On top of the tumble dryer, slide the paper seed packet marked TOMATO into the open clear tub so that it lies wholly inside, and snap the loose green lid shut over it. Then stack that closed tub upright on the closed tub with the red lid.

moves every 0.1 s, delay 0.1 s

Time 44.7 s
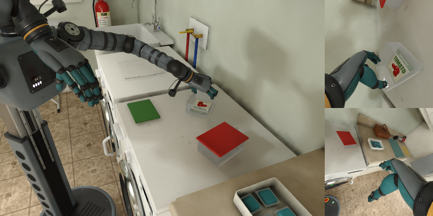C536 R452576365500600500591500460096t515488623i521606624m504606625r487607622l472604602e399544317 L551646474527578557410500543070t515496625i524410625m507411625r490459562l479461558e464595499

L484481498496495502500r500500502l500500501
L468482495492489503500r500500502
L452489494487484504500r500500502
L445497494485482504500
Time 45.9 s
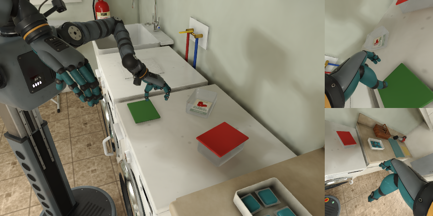C536 R452576365500600500591500460096t515488623i521606624m504606625r487607622l472604602e399544317 L491649466500600509403502475071t515496625i524410625m507410625r490459566l479461559e446579517

L471518497493491498500
L485511498496495499500
hold
L498500499500500501500
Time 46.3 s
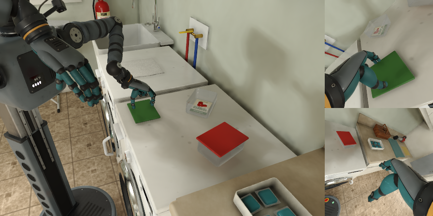C536 R452576365500600500591500460096t515488623i521606624m504606625r487607622l472604602e399544317 L481655465502600500407502463071t515496625i524410625m507410625r490459566l479461559e446581517

hold
L499499500
Lt500505500i500493499m500497500r500500501
Lt499518497i499480494m499486497r499501512l501501507
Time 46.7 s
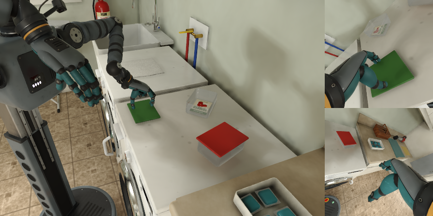C536 R452576365500600500591500460096t515488623i521606624m504606625r487607622l472604602e399544317 L480655465501600500407501464071t515496625i524410625m507410625r490459566l479461559e446581517

Lt499529491i498468487m498473491r496477541l499495528
Lt502531485i497470484m498467485r494436546l494461544
Lt500522486i498480487m498477488r496412521l489422522
Lt500512489m499487492r500434497l492424495
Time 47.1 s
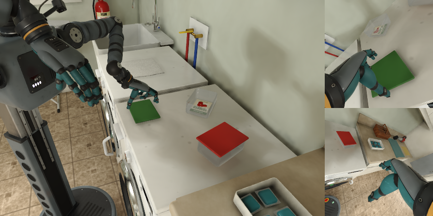C536 R452576365500600500591500460096t515488623i521606624m504606625r487607622l472604602e399544317 L481655465501600500407501464096t516529614i521376611m505379614r485419615l473440602e446581517

Li500497498m500494496r503470489l498458482
Lm500497498r502491495l501486488
L499501500t500497504i500503503m500503503r501502502l502500500
L499510500t500490508i500508507m500508507r500504504l502501501
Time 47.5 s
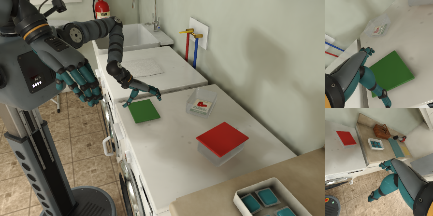C536 R452576365500600500591500460096t515488623i521606624m504606625r487607622l472604602e399544317 L481655465501600500407501464096t515536606i521370607m504370609r487370605l469378587e446581517

L499519500501500500500t500493506i500501500m500501500r500506505l501502503
L499519500t500496502i500503501m500501500r500506505l501502503
L499514500t500499501i500504504m500505504r500504503l501502502
L498508500i500502503m500504504r500503503l501503503
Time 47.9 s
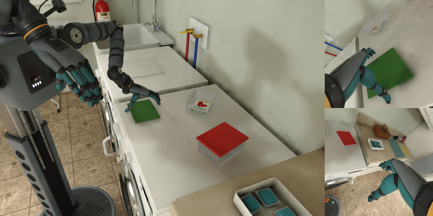C536 R452576365500600500591500460096t515488623i521606624m504606625r487607622l472604602e399544317 L481662465501600501407501464096t515529613i521375610m504374612r487377612l471381590e447586516

Lt500499501i500503503m500504504r500502501
Lt500498501i500503502
Lt500501500m500501501
Lt500496502i500505502m500504501
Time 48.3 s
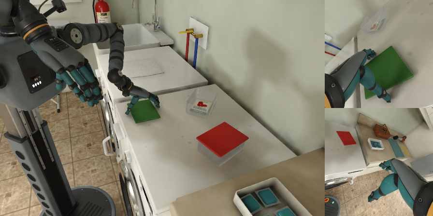C536 R452576365500600500591500460096t515488623i521606624m504606625r487607622l472604602e399544317 L481663465501600501407501464096t515527614i521379615m504378616r488380613l472384593e447587516

Lt500490505i500507504m500505502
Li500506503
L500500500
Lt500496502i500500499
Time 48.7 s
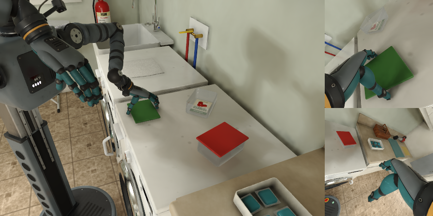C536 R452576365500600500591500460096t515488623i521606624m504606625r487607622l472604602e399544317 L481663465501600501407501464096t515523617i521386618m504382618r488380613l472384593e447586516

Lt501498500i500498499m500501500
Lt501500500i500497499m500499500
Lt500501500i500497499
Lt500498501i500503502m500503502r500508506l500507506
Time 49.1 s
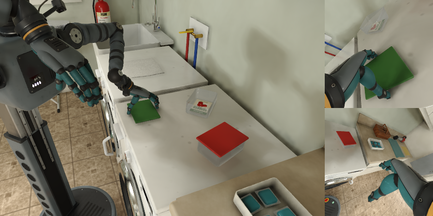C536 R452576365500600500591500460096t515488623i521606624m504606625r487607622l472604602e399544317 L481663465501600501407501464096t515523617i521384617m504382618r488380613l472384593e447586516

Lt500492503i500506503m500505502
L498500500t501491503i500506503r500507505
Lt501491504i500504502m500505502l500503502
L498500500m500504502r500502501
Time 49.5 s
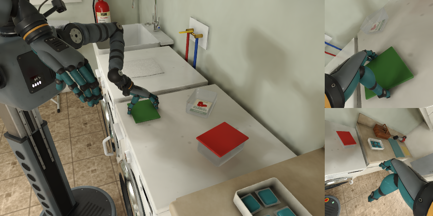C536 R452576365500600500591500460096t515488623i521606624m504606625r487607622l472604602e399544317 L481663465501600501407501464096t515520618i521388620m504384619r488388619l472391599e447586516

L499500500t500493503i500504502
L499500501t499492503m500504502r500502501l500501501
L499500501t499492503i500506503m500505503r500503501l500502501
L499500500t499491503i500507503m500504502r500504501l500503502
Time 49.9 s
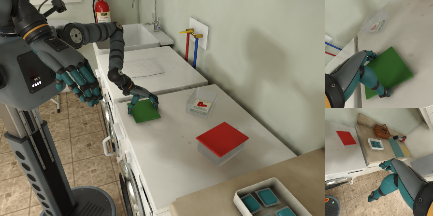C536 R452576365500600500591500460096t515488623i521606624m504606625r487607622l472604602e399544317 L481662465501600501407502464096t515518620i521388621m504387621r488389620l472394601e447586516

Li500508503m500504502
L498501500500501500500t499490503i500508503l500502501
hold
hold
L498495500
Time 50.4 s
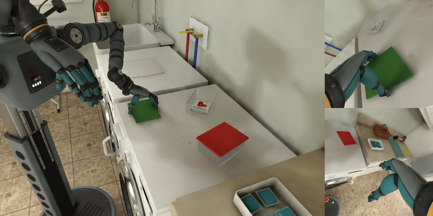C536 R452576365500600500591500460096t515488623i521606624m504606625r487607622l472604602e399544317 L481662465502600501407502464096t515517620i521388621m504387622r487389619l472397602e447586516

L500488500
L506479501500502500500
L513473501500505500500i500510504
L524471502500509500500
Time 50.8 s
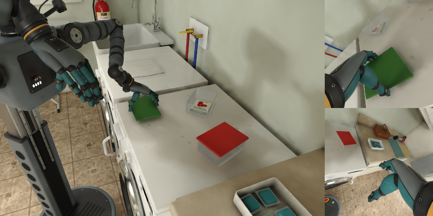C536 R452576365500600500591500460096t515488623i521606624m504606625r487607622l472604602e399544317 L483655465501600501406501467096t515517621i521388621m504388622r487388619l472397602e446579517

L534472503500512500500t498492502r501505502
L541477504500514499500
L544483505500515499500
L545487505500516499500t497492502i500510503r500506502
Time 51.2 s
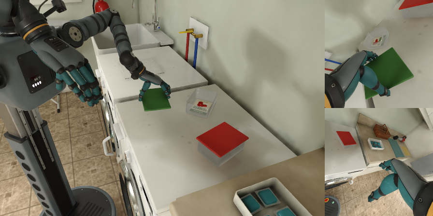C536 R452576365500600500591500460096t515488623i521606624m504606625r487607622l472604602e399544317 L499645467501600501401501485096t515517620i521388621m504388622r488389620l472397602e444571518

L546490505500516499500
L546493505500516499500
L547494505500516499500
L547496505500516499500
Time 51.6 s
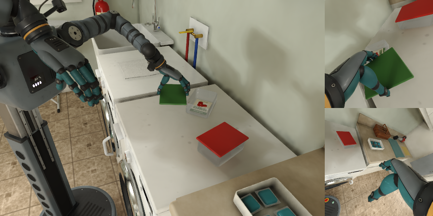C536 R452576365500600500591500460096t515488623i521606624m504606625r487607622l472604602e399544317 L521641470501600500400501510096t514517620i521389621m504388622r488389620l472397602e448578516

L546497505500516499500t499492502m500501500r500507502e523526482
L546498505501516499500
L544499504501516498500
L533505502500513499500
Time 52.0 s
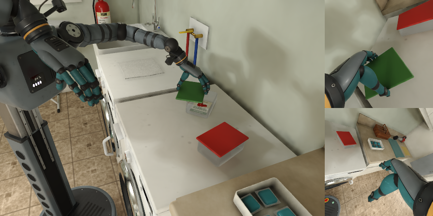C536 R452576365500600500591500460096t515488623i521606624m504606625r487607622l472604602e399544317 L542639472502600499406502534096t515518620i521389621m504388622r487389620l472397602e459589506

L522507501500509499500
L510505500
L501502499501501500500
hold
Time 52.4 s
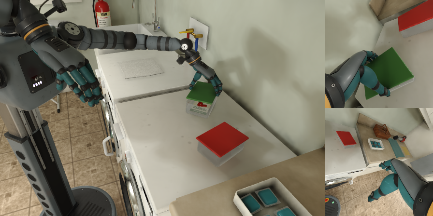C536 R452576365500600500591500460096t515488623i521606624m504606625r487607622l472604602e399544316 L551641473503600498410503544096t515518620i521389621m504388622r487389620l472397602e464592500

hold
hold
hold
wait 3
L496504498t498490502i499511503r501507502
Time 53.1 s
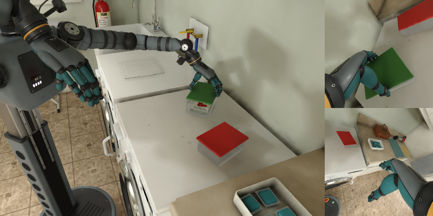C536 R452576365500600500591500460096t515488623i521606624m504606625r487607622l472604602e399544316 L551641473503600499410503544096t515518620i521389621m504388622r487389620l472397602e464592500

L495508498501500501500t498489502
L496509499
L497509499m501502500
L498508499
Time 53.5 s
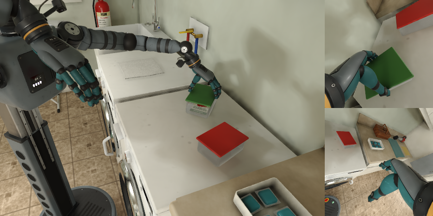C536 R452576365500600500591500460096t515488623i521606624m504606625r487607622l472604602e399544317 L550645472502600500410501544096t515517621i521388621m504388622r488389620l472397602e464594500

L498506499
L498505499
L498506499t497491502i500513505m500502501r500508503
L498509499
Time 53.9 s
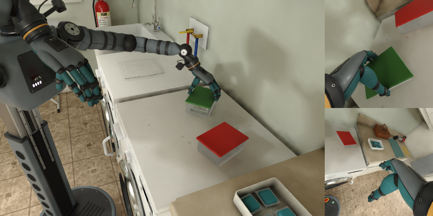C536 R452575365500600500591500460096t515488623i521606624m504606625r487607622l472604602e399544317 L550647472502600500410502544096t515517620i521388621m504388622r488389620l472397602e464594499

L498511499
L498514500i500513504r501509503
L498516500
Lt501486504i500509503m500506502r500505501
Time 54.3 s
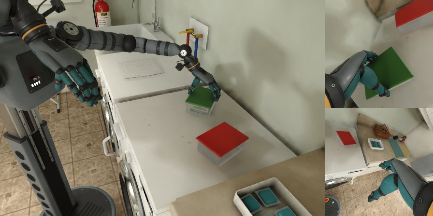C536 R451576365500600500591500460096t515488623i521606624m504606625r487607622l472604602e399544317 L550648472503600499410503544096t514518620i521389622m504388622r487390621l472397602e464595498

hold
hold
L497507500500500501500t500492502i500504501m500502500r500502501
L497501499500500500500t499500500i500501500m500499500r500500501
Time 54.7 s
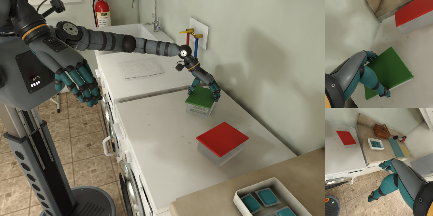C536 R452576365500600500591500460096t515488623i521606624m504606625r487607622l472604602e399544317 L550648472503600499410503544096t514518620i520389621m504389623r487389620l472397602e464595499

L497500499t500501499i500499500m500499499r500499500l500499499
L498500499499500499500t500502499i500499500m500498499r500499499l500498499
L497499500t500502498i500498499m500498498r500498498l500497498
L497497500t500503498i500498498m500497498r500497498l500497498
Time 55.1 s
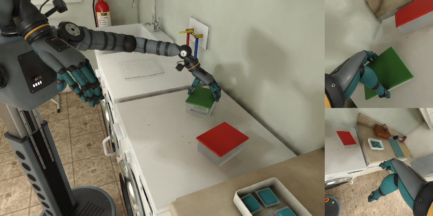C536 R452576365499600500591500460096t515488623i521606624m504606625r487607622l472604602e399544317 L550648472503600499410503544096t514521619i520386620m504387621r487388619l472395601e463595500

Lt500506496i500492493m500492494r500490493l500490493
L498498499501500499500t500508495i500491493m500491494r501492494l499487490
L498499499506500497500t499506496m500493495r501493495l499491492
L498501500512500494500t501503498r500496496l499495495
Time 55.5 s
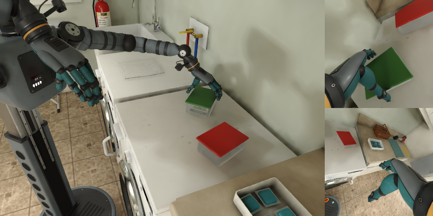C536 R452576365500600500592500460096t515488623i521606624m504606625r487607622l472604602e399544317 L550647472505600503410504544096t514529613i521378613m504378615r488378613l471382592e463594501

L498503499517499491500t501501499l500498498
L497504499520499489500r500499499
L498502498518500489500
L498502499514499492500
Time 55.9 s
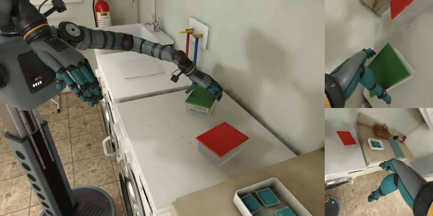C536 R452576365500600500591500460096t515488623i521606624m504606625r487607622l472604602e399544317 L550649473518595526410505544096t515530612i521377613m504377614r487376610l471380590e461594502

L499501499508499495500
hold
hold
L498499500
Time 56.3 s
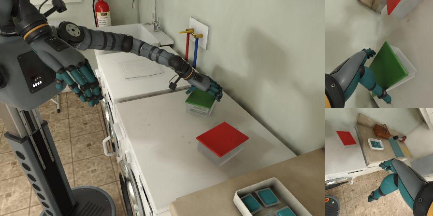C536 R452576365500600500591500460096t515488623i521606624m504606625r487607622l472604602e399544317 L551649473523590536410506544096t515530612i521377613m504377614r488376611l471380590e461596502

Lt500498501i501503502m500503502r500503502l501503503
L498500500t500496503i501505504m500505504r500505504l501505505
Lr500505504
Li500505504m500505504r500505504l500505504
L499500499t500498501i500505504m500505504r500506504l500505504
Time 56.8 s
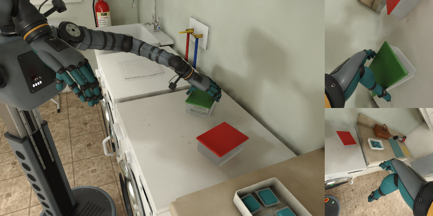C536 R452576365500600500591500460096t515488623i521606624m504606625r487607622l472604602e399544317 L550649473523590536410506544096t515526615i521382617m504382619r488382615l472386595e461596502

L499501499t500498501i500506503m500505503r500506504l500505504
Lt500496502i500507504m500506503r500506503l500505504
L498501500t500496503i500502501m500506503r500506503l500504503
Lt500496502m500505503r500506503l500506504
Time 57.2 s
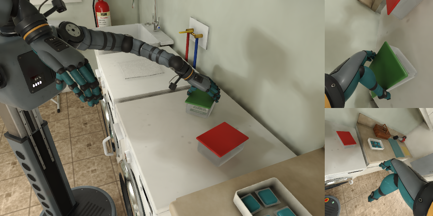C536 R452576365500600500591500460096t515488623i521606624m504606625r487607622l472604602e399544317 L551649473524590536410506544096t515523617i521386620m504389623r488390620l472392600e461596501

Lt501500500i500503501m500499500r500505502
Lt501495502i500507503m500501500r500501500
L498500500t501490504i500510504m500503500r500502500
Lt501485504i500511504m500505500
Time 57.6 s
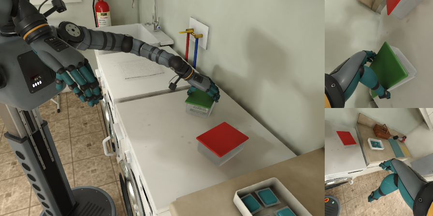C536 R452576365500600500591500460096t515488623i521606624m504606625r487607622l472604602e399544317 L551649473524590536410506544096t515520619i521387620m504389623r488392620l472397603e461596501

L498500500t500487504
Lt500490503i500513505m500506501
Lt499492502
Li500514505
L499499500
L499489498500501500500
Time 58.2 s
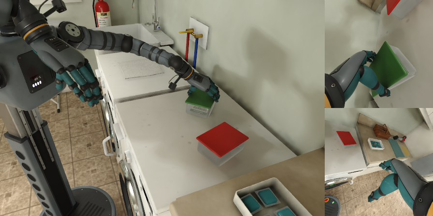C536 R452576365500600500591500460096t515488623i521606624m504606625r487607622l472604602e399544317 L550649473523590536410506544096t515517620i521386620m504388623r488392620l472397603e461596502

L499476495t498492502i500513505m500507502
L500463486500502500500
L501458475500505500500
L502462464500507500500t497493501i500515505m500508501
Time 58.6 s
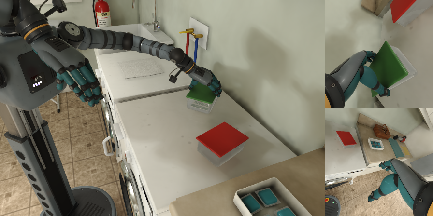C536 R452576365500600500591500460096t515488623i521606624m504606625r487607622l472604602e399544316 L551635467525591535412506548096t515517620i521385620m504388623r488392620l472397603e463592501

L503471456500508500500
L504479451500509500500e520498473
L504485449500510500500t498493502i499512504
L504490448500510499500
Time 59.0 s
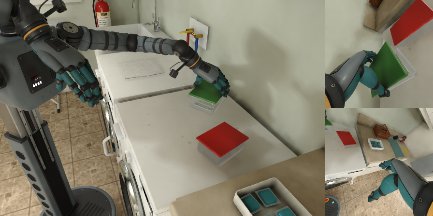C536 R452576365500600500591500460096t515488623i521606624m504606625r487607622l472604602e399544317 L554626446529591531420505559096t514518620i521387620m505389623r488392621l472397603e471592490

L504494447500510499500i499513504
L504495447500511499500
L504496447500511499500
L504498447500510500500
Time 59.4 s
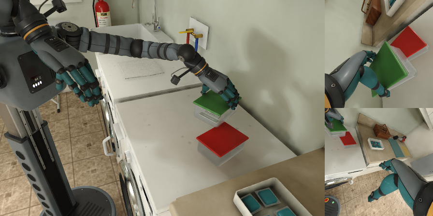C536 R452576365500600500591500460096t515488623i521606624m504606625r487607622l472604602e399544317 L557624422534590526430505572096t514518620i521387620m505389623r488392621l472397603e478592474

L504500450500510500500
L502503459499508499500
L501505472499505499500
L500504487t499493501m499507501r501501501
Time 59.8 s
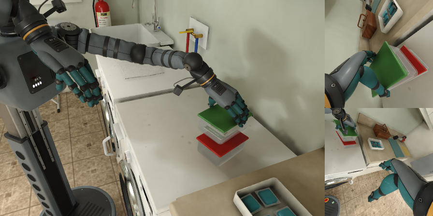C536 R452576365500600500591500460096t515488623i521606624m504606625r487607622l472604602e399544317 L559625403536590522439505579096t514518620i521387620m505389623r488392621l472397603e480591459

L499501497
L498500501500501500500
L498499501i500513505r501503501
hold
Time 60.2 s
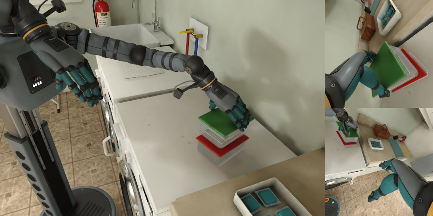C536 R452576365500600500592500460096t515488623i521606624m504606625r487607622l472604602e399544317 L559626402537590522440505580096t515518619i521387620m504389623r488393621l472397603e480591458

hold
Lr500503501
hold
L498499502
hold
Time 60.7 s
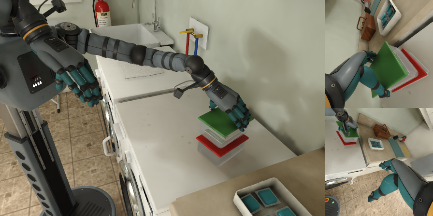C536 R452576365500600500591500460096t515488623i521606624m504606625r487607622l472604602e399544317 L559626403537590522440505580096t515518619i521387621m504390623r488394622l472397603e480591458

hold
hold
L499503500
L500508500
L500512500
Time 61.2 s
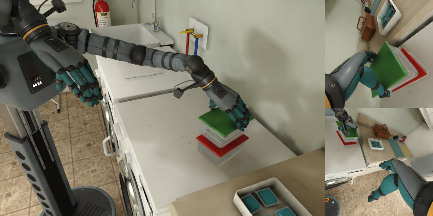C536 R452576365500600500591500460096t515488623i521606624m504606625r487607622l472604602e399544317 L559627403537590522440505580096t515518619i521387621m504390623r488394622l472397603e480592458

L499512500500501500500
L498509500
L498506500
hold
